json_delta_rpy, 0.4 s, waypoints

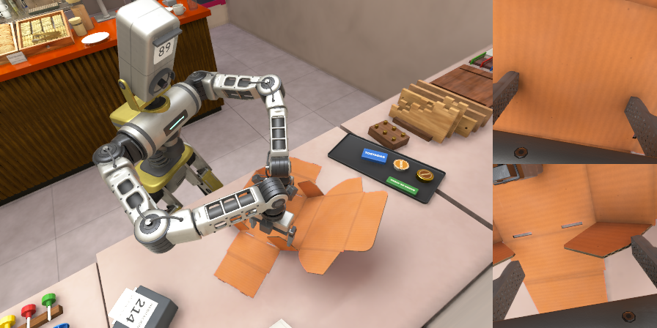R 513 -137 100, -8 1 -100, 100 -3 -8, 110. L 479 15 15, 1 0 -100, 4 100 0, 109. Base. Camera 717 -487 829, -41 56 -72, 87 48 -12

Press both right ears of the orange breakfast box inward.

{"right": {"position": {"x": -38.3, "y": 0.3, "z": 1.3}, "rotation": {"roll": 0.0, "pitch": 6.2, "yaw": 0.1}}, "left": {"position": {"x": 0.7, "y": 3.7, "z": -17.9}, "rotation": {"roll": 0.9, "pitch": 0.3, "yaw": 1.1}, "grip": 1.00}, "base": {"forward": -0.1, "left": 0.0, "turn_left": 0.0}}
